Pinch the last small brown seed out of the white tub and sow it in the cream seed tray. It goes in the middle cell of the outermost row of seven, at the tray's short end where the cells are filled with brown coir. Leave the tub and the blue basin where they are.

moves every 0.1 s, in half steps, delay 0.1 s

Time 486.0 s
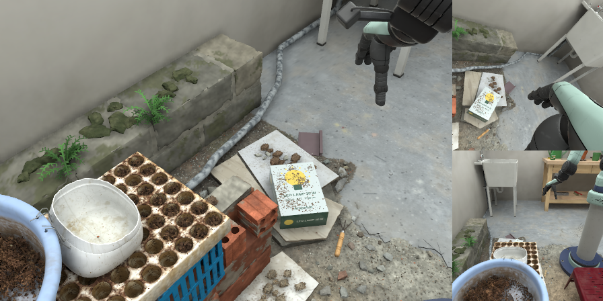C545 R561616412500600500495500600096t515488623i521606624m504606625r487607622l472604602e596476367

hold
Rm500498500
Ri498500500m500481499r500489501l500498501
Ri496500500m500456485r500458494l502476507
Ri495500500m502445462r502437467l506446496
Rm502459456r503450448l507439468
Ri498500500m502483469l505462455
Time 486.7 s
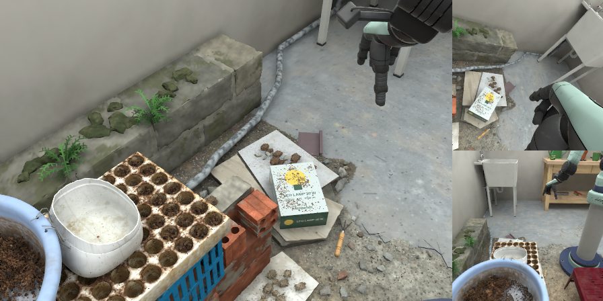C545 R561616412500600500496500600076t515488623i517605624m505552599r488550602l476562605e596476367

Rl501489465
Rm500499494l500500486
Rt500501500i500499500m500500496r500500495l500501494
R483502494500496500500t500512501i500489501
R458504487500490500500t500514501i500488501
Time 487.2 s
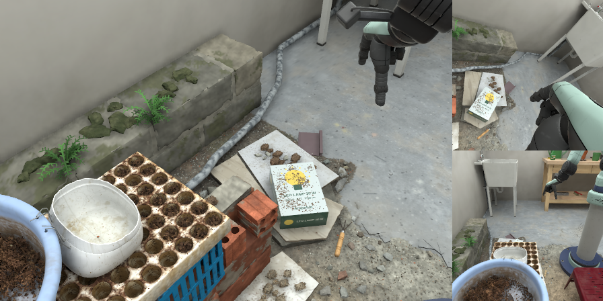C545 R561616412500600500495500600070t515489623i516604624m506544575r490540568l478539561e596476367

R425508476500482500500t500513499i500485495
R397512469500476503500t500511493i500486488
R377514463500470503500t500513485i500487484
R366516459500468503500t501511485i501490488
R361516456500466503500t501511489i501490494
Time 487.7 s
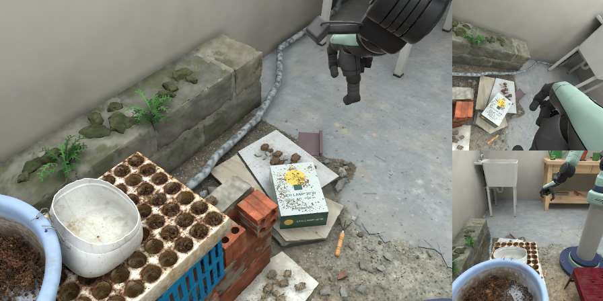C545 R542618407499600500480500598031t516514611i516577609m506544575r490540566l478539560e589480367

R358516456500466503500t501513495i501490498
R356516455500466503500t501514498i501488500
R358514456500466503500t501509499i501488500e443542497
R356514455500466503500i501495500
R358514456500466503500t501502500i501495500
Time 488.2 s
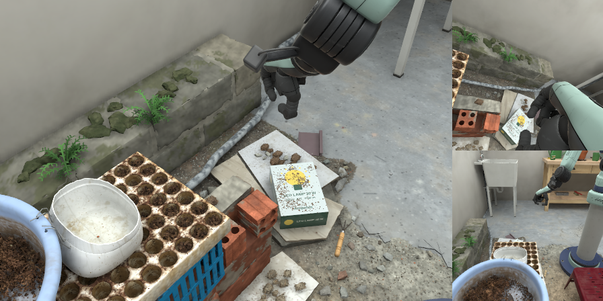C545 R514621398498600500458500591008t517530606i518562608m506544574r490540566l478539560e579488368

R358516456500466503500t500505500
R356516455501466504500t500500499i501496499l500500499
R358516456501466504500t501506496i502489494m500500497r500501498l501500498
R358516456500466506500t500502500i500499500m501500500r500501500l501500500
R358516456498466504500m500500501
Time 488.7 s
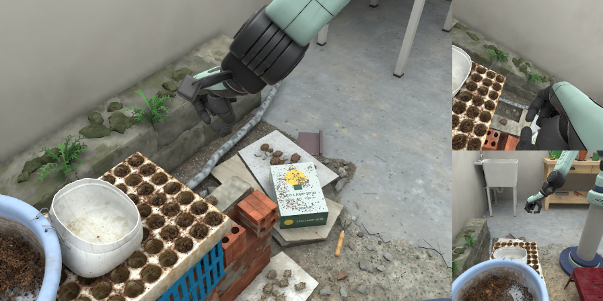C545 R487624390497600499439499579000t518535604i520553605m506544573r490540565l479539559e568499370

R356516458498466504500t500502500i500500501m500500501r499500500l500501500e448576514
R356516458500466503500t499500501i499502501r500499500l499500500
R358518459500466503500
R360526459501466504500t500499501l500500501
R363540459501466504500
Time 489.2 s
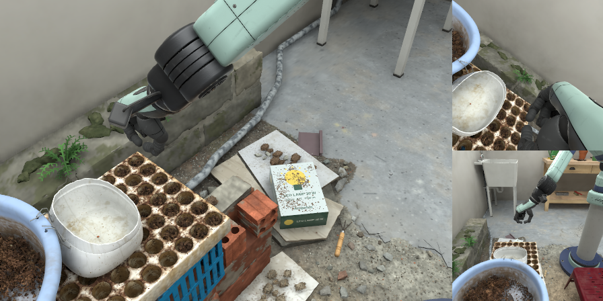C545 R459628381496600498422498563000t517535606i518558608m506544574r490540566l478539559e558516373

R374562463500468506500r500501500l501500500
R388584466498470504500
R412604474500476503500
R434618481500486503500
R458620489
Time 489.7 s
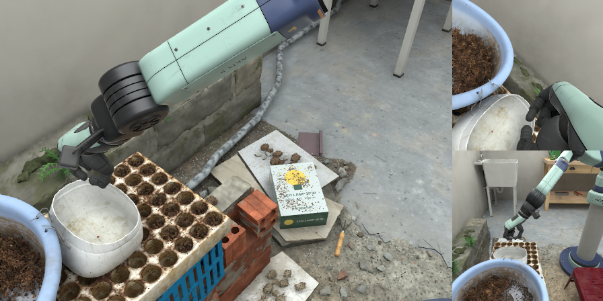C545 R438643375496600497412498547000t518535606i518558608m506544574r490540566l479539560e549545374

R476612495
R489594497
R496574498
R499550501
R500528500
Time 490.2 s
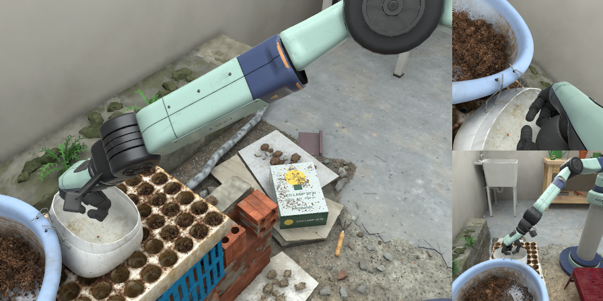C545 R435661374495600497412497547000t518535606i518558608m506544574r490540566l479539560e547564370

R500514500
R500504500
hold
hold
R501518501
R500536503
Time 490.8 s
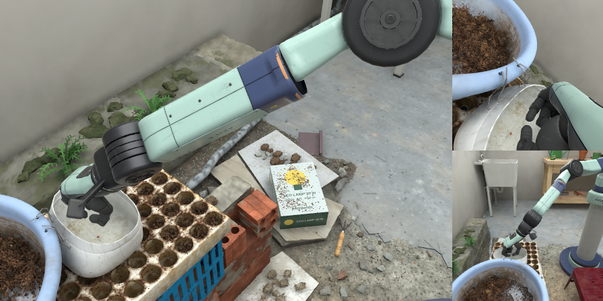C545 R435663374494600497412496547000t518535606i518558608m506544574r490540566l479539560e547565369

R503560503
R501570504
R501570504
R500562503
R500548500
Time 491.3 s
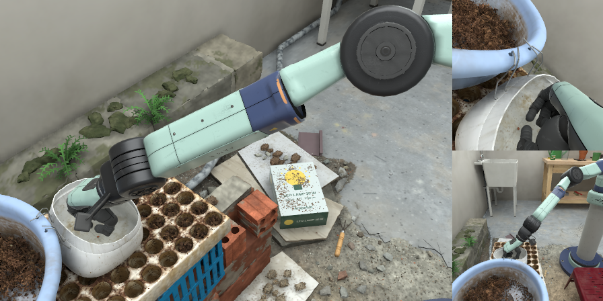C545 R435672374495600497412497547000t518535606i518558608m506544574r490540566l479539560e548576367

R500534500
hold
hold
hold
hold
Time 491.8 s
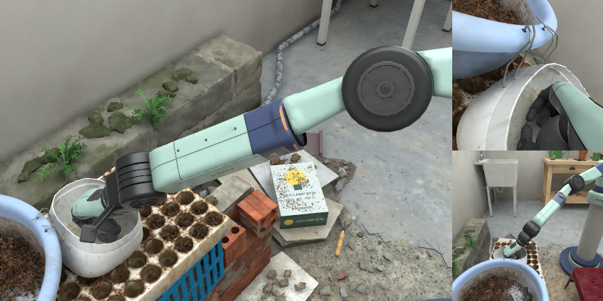C545 R435679375494600497412496547000t518536606i518557608m506544574r490540566l479539560e549585363

hold
Rt500500501i500501501
hold
Ri500502501
hold
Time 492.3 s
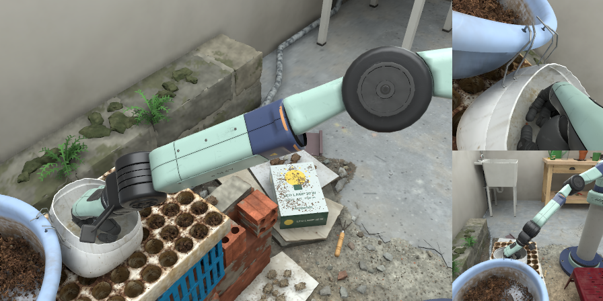C545 R435679375494600497412496547000t518536606i519558608m506544574r490540566l479539560e549585363

hold
Rt499500502i499502501
Rt500504501i500496501
Ri500495500
Rt500503500
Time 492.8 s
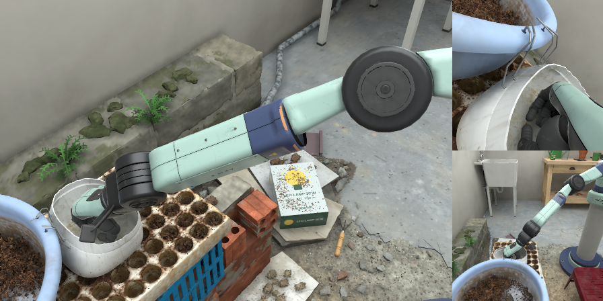C545 R435678375494600497412496547000t517538607i518557608m506544574r490540566l479539560e549585363

Rt500503500i501495500
hold
Rt500499500i500499500
Rt500502498i500498498m500500499r500500498l500500498
Rm500500497r500500497
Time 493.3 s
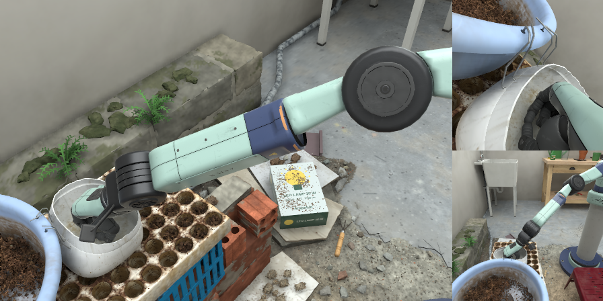C545 R435678375494600497412496547000t517539606i519553608m506544574r490540566l479539560e549585363

Rt501503499i501497499l500500497
Rm500500497r500500497
Rm500500497r500500497l501500498
Rt500503499m500500497l501501498
hold
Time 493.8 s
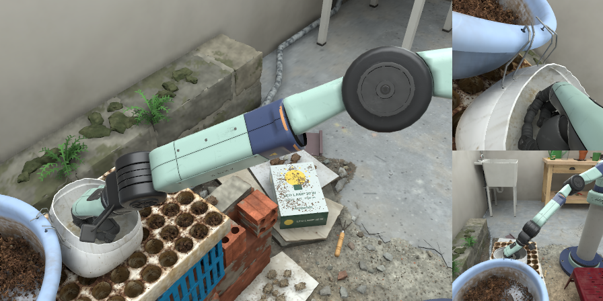C545 R435679375494600497412496547000t518539606i520553608m506544569r490540561l479539555e549585363

Rm500500498r499501498l500501498
hold
R503502497
R501496499
R501486499
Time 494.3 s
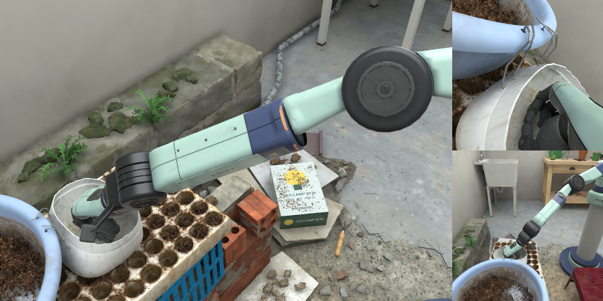C545 R435678375494600497412496547000t518540606i520553608m506544567r490541559l479541554e549584363

R501474499
R500460500e489442518
R500446500e489426521
R501432501
R501416501
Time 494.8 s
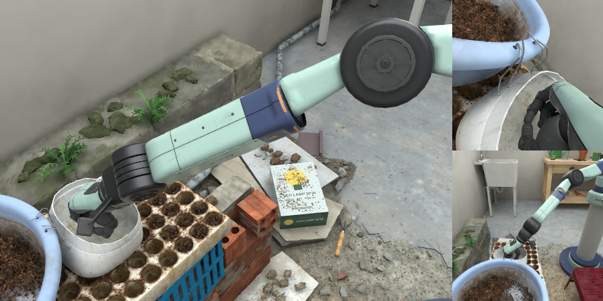C545 R435672374494600497412496547000t518540606i520553608m506544567r490541559l479541554e548577366

R501408501
R500410500
R501424501
R501448499
hold
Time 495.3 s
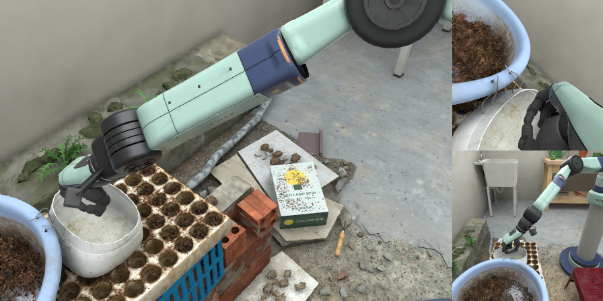C545 R435656375494600497412496547000t518540606i520553608m506544567r490541559l479541554e547560370

R500490500
hold
hold
R515500513500504500500
R533500530501510499500
R555498552501518499500e508438515
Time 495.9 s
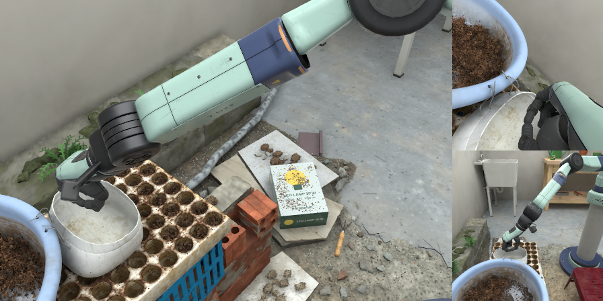C545 R435654375494600497412496547000t518540606i520553608m506544567r490541559l479541554e547556371

R570498566503524497500
R585498579503530497500
R596498588503532497500
R600504593503534497500
R600516593503536497500
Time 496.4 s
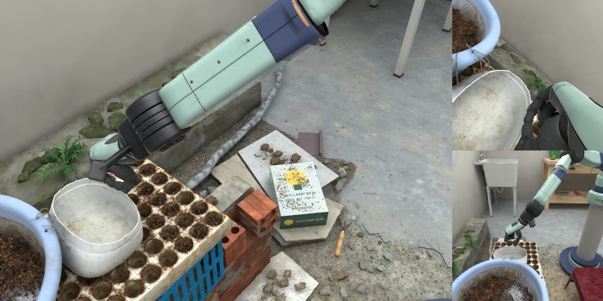C545 R449654387495600499420496560000t518540606i520553608m506544567r490541559l479541554e549543374

R592544584503536494500e503484500
R579570572503534494500
R557590551502528496500
R535598533503520497500
R519594515
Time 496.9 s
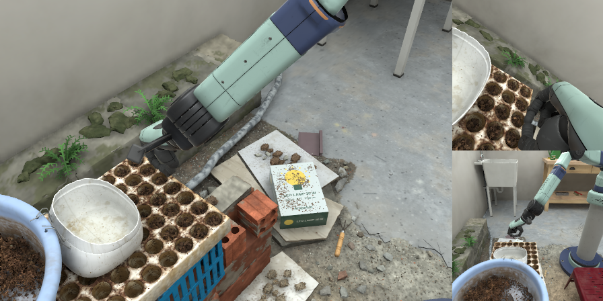C545 R467664403498600502437497577000t518540606i520553608m506544567r490541559l479541554e550543375

R508582506
R504562502
R500544500
R500526500
hold
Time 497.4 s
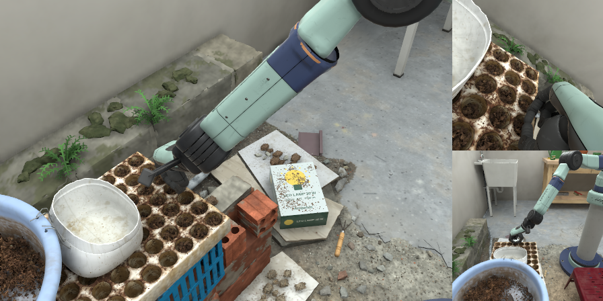C545 R468678405498600503439497579000t518540606i520553608m506544567r490541559l479541554e548554374

hold
Rt502503499i500497498
hold
hold
Rt500501499i500498499
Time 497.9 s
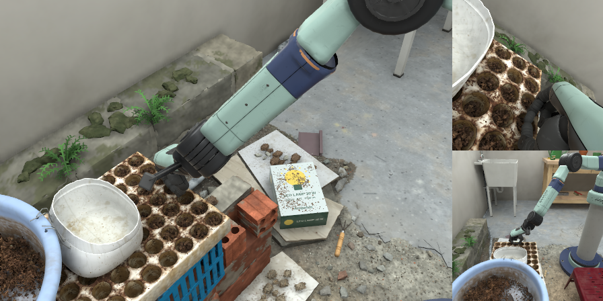C545 R468679405498600503439497579000t518540607i519553608m506544567r490541559l479541554e548554374

Rt499500500i501500500
Rt499498500i500502500
R500498500t499496500i500505500
Rt500490500i499511500m500500502r500500502l500500501
Rt499481500i498521500m500500505l500498503
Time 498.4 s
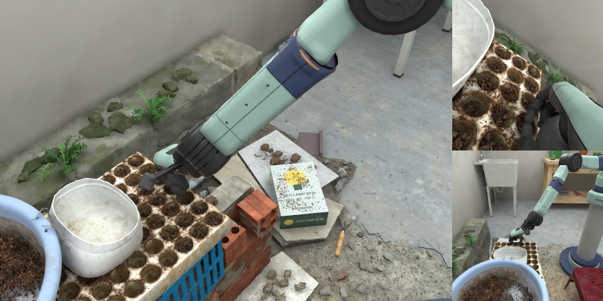C545 R468679405498600503439497579000t518538607i519555608m506544567r490541559l479541554e548554374

Rt499484501i498517500m500500506
Rt499490500i498510499r500500502l501499503
Rm500500503r500500502
Rr500500502l501500502
Rr500500502l500500502
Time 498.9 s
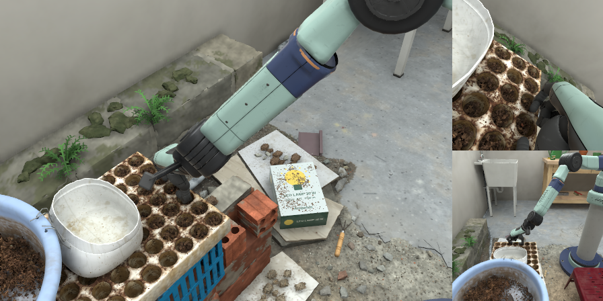C545 R468679405498600503439497579025t517519607i517575608m506544573r490541562l479539557e548554374

Rr500500502
R500498500r500500502
R500496500
R500488500r500499501
R500478500
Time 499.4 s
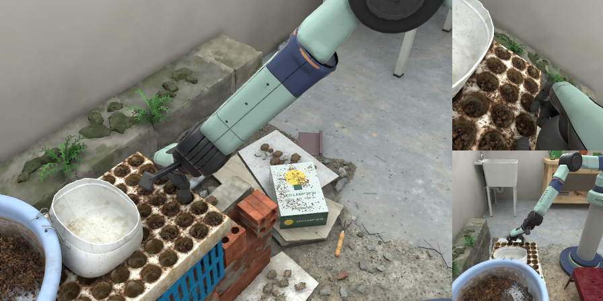C545 R468678405498600503439497579025t517519607i517575607m506543574r490541566l478539559e548553374

R501460501
R503444500
R509424498e509426498
R516412494e513408494
R522402491
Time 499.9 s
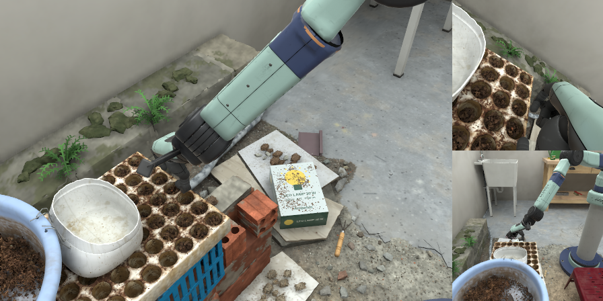C545 R469669405498600503439496579025t517519607i517575607m506543574r490540566l478539559e549546374

R529402490
R532412490
R529426490
R523446493
R514466495
